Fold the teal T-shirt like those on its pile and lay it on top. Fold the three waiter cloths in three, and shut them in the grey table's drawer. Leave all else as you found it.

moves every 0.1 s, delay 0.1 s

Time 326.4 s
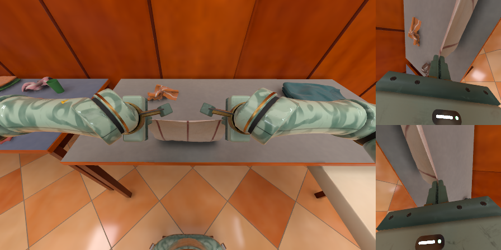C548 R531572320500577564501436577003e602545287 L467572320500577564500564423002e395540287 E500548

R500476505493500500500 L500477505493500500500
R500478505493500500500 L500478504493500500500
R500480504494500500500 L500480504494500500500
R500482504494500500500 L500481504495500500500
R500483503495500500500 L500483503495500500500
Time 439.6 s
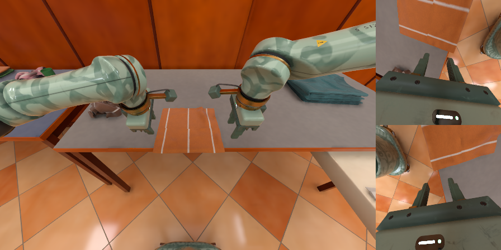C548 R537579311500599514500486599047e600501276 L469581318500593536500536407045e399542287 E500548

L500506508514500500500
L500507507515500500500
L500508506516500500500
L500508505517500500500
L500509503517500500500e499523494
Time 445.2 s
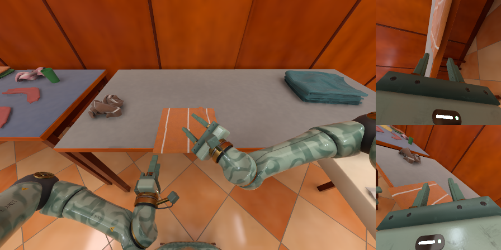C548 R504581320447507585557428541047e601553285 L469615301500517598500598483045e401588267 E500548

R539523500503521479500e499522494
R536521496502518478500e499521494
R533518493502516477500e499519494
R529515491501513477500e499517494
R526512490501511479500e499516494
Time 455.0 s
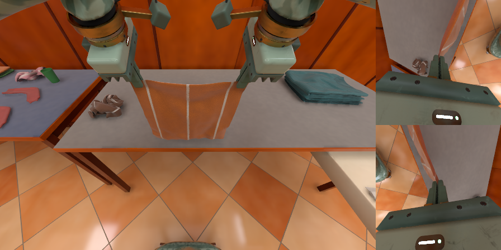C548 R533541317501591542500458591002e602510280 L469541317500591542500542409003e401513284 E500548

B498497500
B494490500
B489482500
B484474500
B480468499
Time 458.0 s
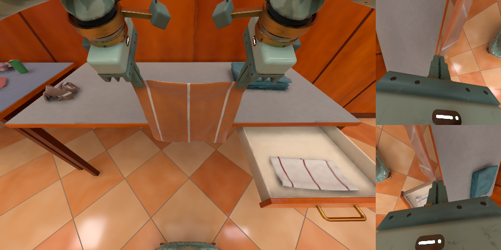C548 R533541317500591542501458591002e602511280 L469541317500591542500542409003e401513284 E500548

B499438500
B499435500
B499433500
B499431500
B499430501
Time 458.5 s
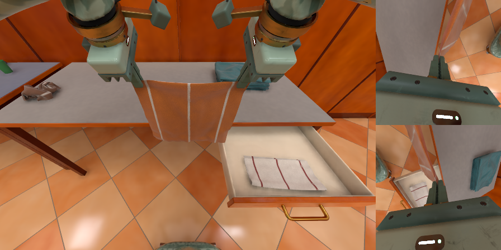C548 R533541317500591542501458591002e606511280 L469541317500591542500542409003e404513284 E500548

B499430501
B499430500
B499431500
B499432500
B499434500
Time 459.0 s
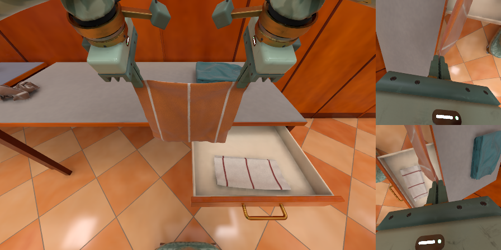C548 R533541317500591542501458591002e605511280 L469541317500591542499542409003e404513284 E500548

B499436500
B499439501
B500442501
B500447500
B499451500
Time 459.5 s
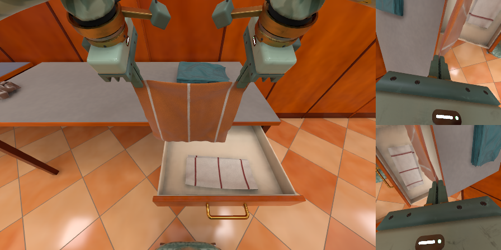C548 R533541317500591542501458591002e602511280 L469541317500591542499542409003e401513284 E500548

B499455500
B499460500
B499466500
B500472500
B500477500
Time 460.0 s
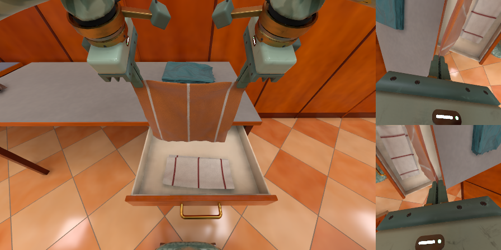C548 R533541317500591542501458591002e603511280 L469541317500591542499542409003e402513284 E500548

B500483500
B500489500
hold
hold
hold
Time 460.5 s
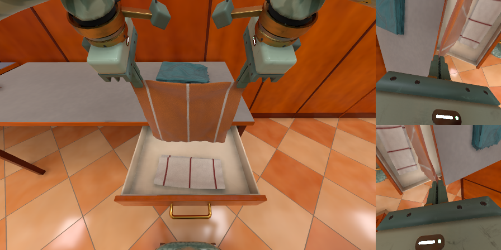C548 R533541317500591542501458591002e602511280 L469541317500591542500542409003e401513284 E500548

hold
hold
hold
hold
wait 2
R500503500 L500503501
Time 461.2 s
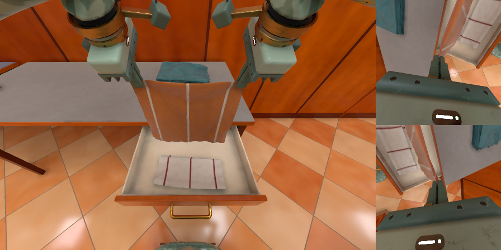C548 R533541317500591542501458591002e602511280 L469541317500591542500542409003e401513284 E500548

R500508501 L500508502
R501512503499500500500 L501512503499500500500
R501513503 L501513503
R501515503499500500500 L501515504499500500500
R501517504 L500517505499500500500
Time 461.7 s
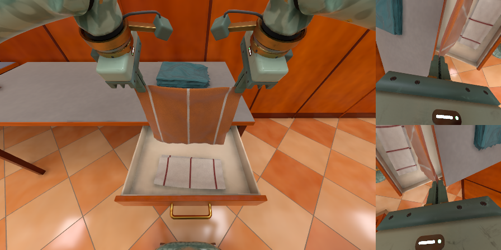C548 R534547318500591541501459591002e602515282 L469547319500591541499541409003e401517285 E500548

R502519505499500500500 L501519506499500500500
R502519505499500500500 L501520506499500500500
R501519504499500500500 L501520505499500500500
R501519504499499500500 L501519505499500500500
R501519504499499500500 L501518506499499500500
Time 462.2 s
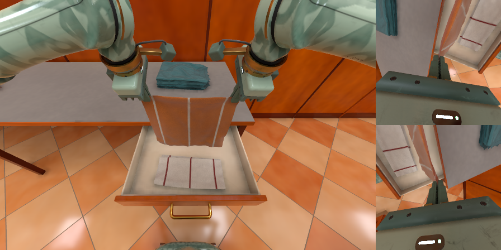C548 R534558321500592540500460592002e603522283 L470558322500592539499539408003e401525287 E500548

R502518504499500500500 L501518506
R502516504499500500500 L501516505499500500500e501517503
R501514503499500500500 L501514503
R500512503 L501512503499500500500
R500511502499500500500 L500510502
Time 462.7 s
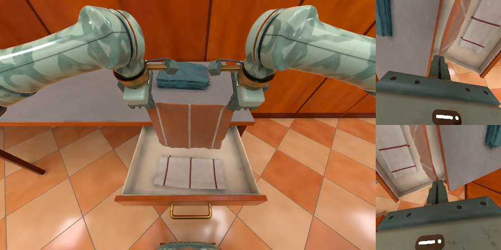C548 R535566323500592538500462592002e604528284 L470566325500593538500538407003e402532289 E500548

R500509500 L500509501499500500500
R500508499498500500500 L500508499498500500500
R501508498498500500500 L500508498498500500500
R500509497498500500500 L500509497498500500500
R500509496497500500500e500509501 L500510496497500500500
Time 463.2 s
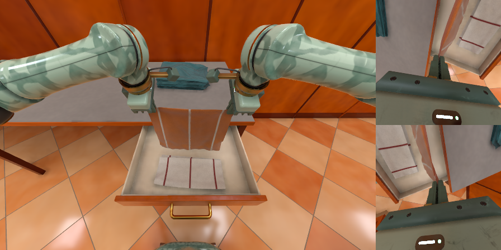C548 R535571323500593536500464593002e604531284 L470571325500594535500535406003e402535289 E500548

R500509495496500500500 L500509494496500500500
R500508493495500500500 L500508492495500500500
R500507490495500500500 L500507490495500500500
R500507488495500500500 L500507488495500500500
R500508486494500500500 L500508487494500500500
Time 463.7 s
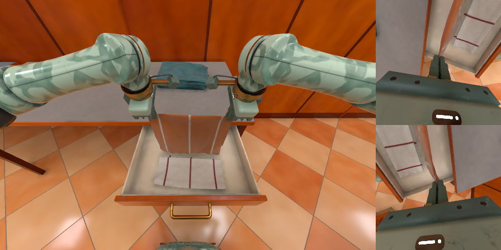C548 R535575319500596528500472596002e604534284 L470576321500596528500528404003e402536289 E500548

R500509486493500500500 L500509487493500500500
R500510487493500500500 L500510487493500500500
R500511487493500500500 L500511487493500500500
R500511486493500500500 L500511486493500500500
R500511486493500500500 L500511485493500500500
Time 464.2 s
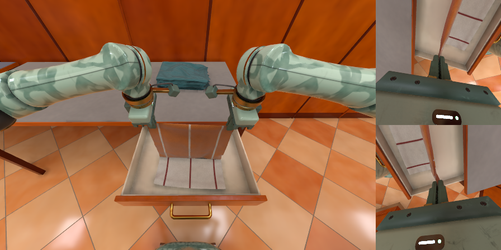C548 R535581312500599516500484599002e605535284 L470581314500599516500516401003e401538288 E500548

R500512485493500500500 L500512485493500500500
R500512485493500500500 L500512486493500500500
R500513485492500500500 L500513485492500500500
R500514485493500500500 L500514485493500500500
R500515485494500500500 L500515485494500500500e500513499
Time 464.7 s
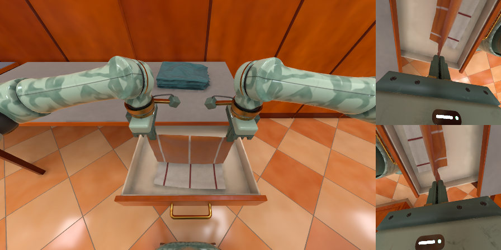C548 R535588305500600504500496600002e605538284 L470588307500600504500504400003e401541288 E500548

R500515485494500500500 L500515485494500500500
R500515485493500500500 L500516485493500500500
R500515486493500500500 L500516485493500500500
R500515486494500500500 L500515485494500500500
R500514485494500500500 L500514485494500500500
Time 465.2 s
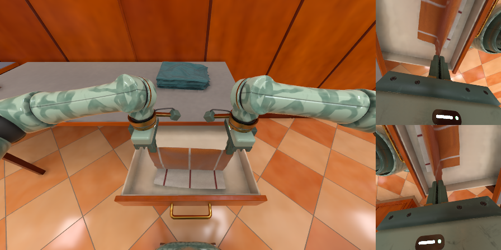C548 R535596298500600493500507600002e605543283 L470596299500600492500492400003e400547287 E500548

R500513485494500500500 L500513485494500500500
R500511485494500500500 L500511485494500500500
R500510485494500500500 L500510485495500499500
R500508484495500500500 L500508485495500499500
R500507484496500500500 L500507485495500500500
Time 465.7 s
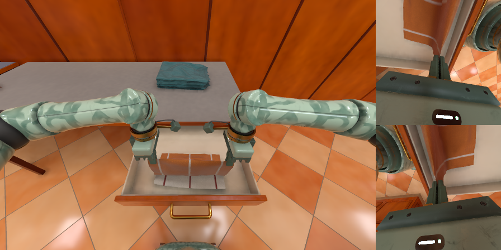C548 R535602289500598482500518598002e606546283 L470603291500598482500482402003e400551286 E500548

R501506485496500500500 L500505485496500500500
R501505485496500500500 L500505485496500500500
R500504485496500500500 L500504485496500500500
R499503486496500500500 L500504485496500500500
R500503487496500500500 L500503486497500500500
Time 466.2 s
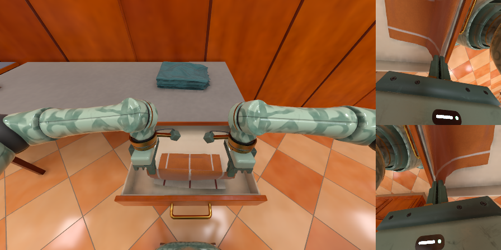C548 R535605282500597476500524597002e606548282 L470605284500597476500476403003e399553285 E500548

R500503487497500500500 L500503487497500500500
R500502487497500500500e501506498 L500502488497500500500
R500502488 L500502489497500500500
R500501490498500500500 L500501490
R500501491498500500500 L500501491498500500500
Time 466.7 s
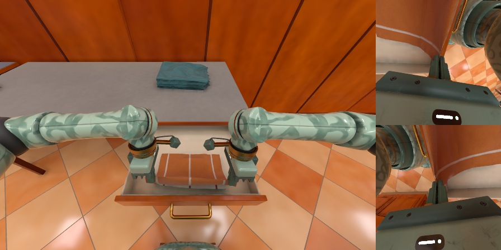C548 R535606276500596472500528596002e607551281 L470606278500596472500472404003e399554285 E500548

L500500494
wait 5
L500500500
hold
hold
hold
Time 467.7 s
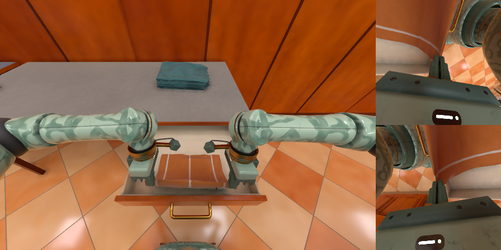C548 R535606275500596471500529596002e607551281 L470607277500596471500471404003e398554285 E500548

R500500497 L500500499
R500500494 L500500498
R500500493 L500500497
R500500493 L500500497
R500500493
R500500494 L500500498
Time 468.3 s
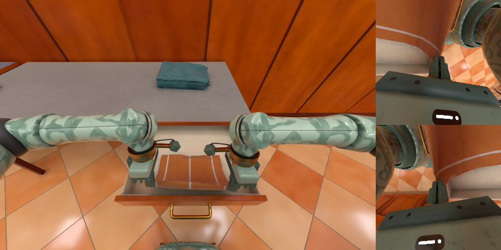C548 R535607273500596471500529596002e607551281 L470607276500596471500471404003e398555285 E500548

R500501499 L500501501
R500503505 L500503504
R500504508 L500505508e502507499
R500505509 L500506509
R500505511 L500506510
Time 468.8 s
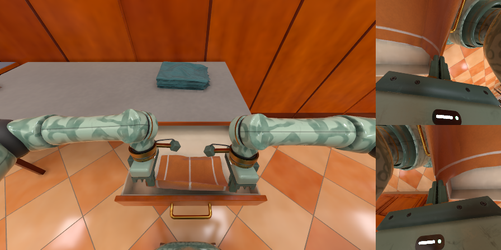C548 R535608274500596471500529596002e607552281 L470608279500596470500470404003e399557284 E500548

R500506512 L500507511
R500507512 L500508512
R500508513 L500508512
R500509514 L500509513
R500510515 L500510514
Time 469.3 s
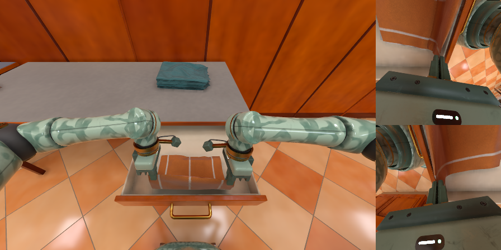C548 R535612281500596471500529596002e606554281 L470613285500595470500470405003e400559284 E500548

R500511515 L500511515
R500511515499500500500 L500511515500500500500
R500511516 L499511515
R500512516 L499512515
R500513516 L500512516499500500500
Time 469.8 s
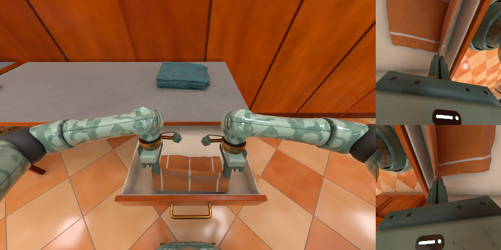C548 R535618289500595469500531595002e603558282 L470619293500595470500470405003e403563284 E500548

R500513516500500500500 L500512516
R500512516 L500512515
R500512516499500500500 L500512515500500500500
R500512516 L500512515
R500512515499500500500 L500512515499500500500
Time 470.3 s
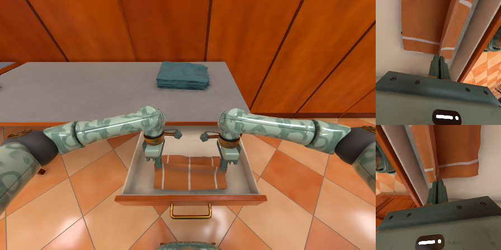C548 R535625298500595468500532595002e599562283 L470625301500595468500468405003e407566285 E500548

R500511514 L500512514
R500511514499500500500 L500511513499500500500
R500511513 L499510513499500501500
R500510512499500500500 L499510512499500501500
R500509511499500500500 L500509511499500500500
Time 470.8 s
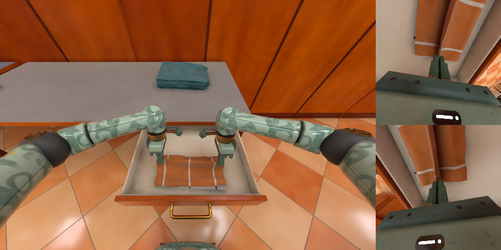C548 R535631305500594466500534594002e594565285 L470631308500594466500466406003e412569286 E500548

R500509510499500500500 L500508510
R500508509 L500508509499500500500
R500507509499500500500 L500507508
R500506508 L500506507
R500505506 L500505506
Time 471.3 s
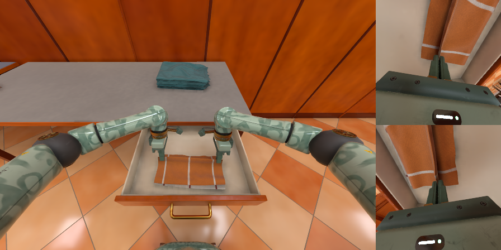C548 R535636310500593464500536593002e590567286 L470636314500594465500465406003e417571287 E500548

R500503503
L500500501500500500500
hold
hold
hold
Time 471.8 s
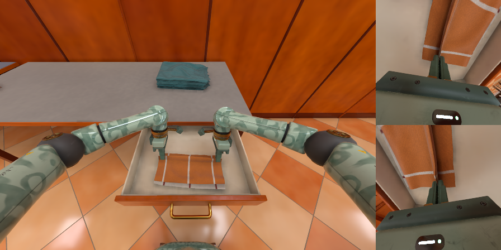C548 R535637312500593464500536593002e589568286 L470637315500594465500465406003e417571287 E500548

R500500501 L500500501
R500500503 L500501502
R500501503 L500501503
R500501502500500500510 L500501502500500500510
R500500501500500500508 L500499502500500500508
R500498501500500500510 L500499501500500500511
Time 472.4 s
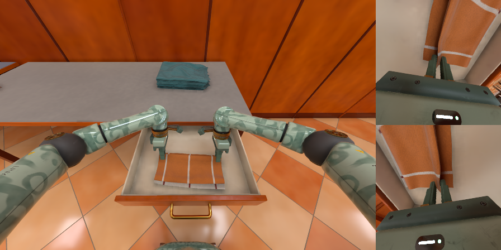C548 R535637313500593464500536593011e588568286 L470638316500593464500464407010e419571288 E500548

R500497502 L500498501
R500497502500500500508 L500497502500500500503
R500497502 L500496503
R500495503 L500495503
R500490505 L500490505
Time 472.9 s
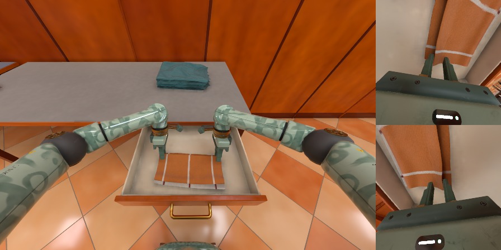C548 R535636314500593464500536593023e587567287 L470636318500593464500464407024e419570288 E500548

R500485506500500500504 L500484506500500500503
R500483504502500500500 L500483504502500500500
R500484500504500500500 L500484500504500500503
R501482498506500500500 L499483497506500500500
R501480497507500500505 L499480496507500500500e485494497
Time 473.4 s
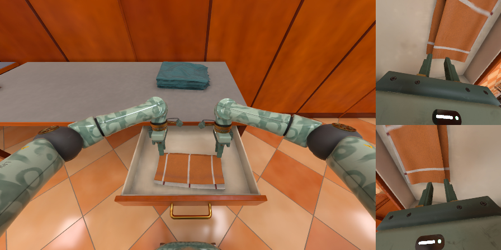C548 R535628316500595469500531595027e590562287 L470628319500595469500469405030e416566289 E500548

R501477497508500500500 L498477496507500500500
R502475497508500500500 L498475496508500500505
R503473497508500500500 L498473496509500500500
R503471496509500500505e515488496 L498472495509500500500
R504470496509500500500 L497470494508500500500
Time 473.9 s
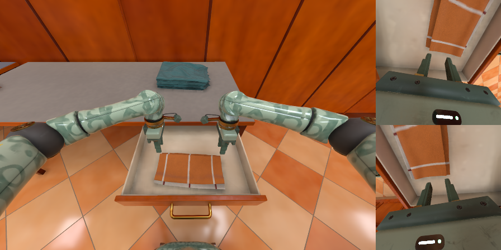C548 R536613314500599486500514599037e598555286 L469614317500599486500486401035e408560288 E500548

R505469495508500500500 L496469494508500500504
R505468495508500500500 L496468494508500500500
R506468495508500500504 L495468493508500500500
R507468495508500500500 L495468493508500500500
R508469495508500500500 L494469493508500500503
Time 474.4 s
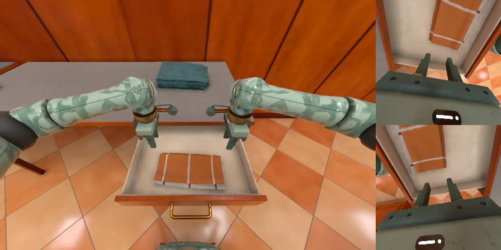C548 R539599312500600500500500600041e606546283 L467599314500600499500499400039e400550287 E500548

R508470495508500500500 L494470493508500500500
R508471495508500500500 L494471493508500500500
R508473494507500500500 L495473493507500500500
R509475494506500500500 L495475493506500500500
R508478495506500500500 L495477494506500500500
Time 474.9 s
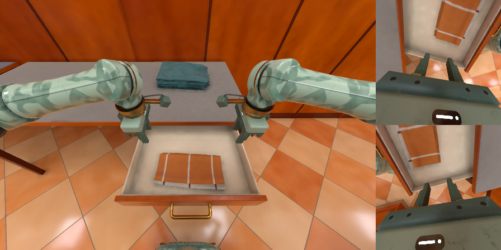C548 R544584310499599513500487599041e612537278 L464585310500599513500513401042e395540284 E500548

R507480496505500499503 L495479495505500500500
R506483496504500499500 L495483495504500500500
R505486497504500500500 L496486496504500500500e497495497
R504492498 L498492497e500499499
Le501499500
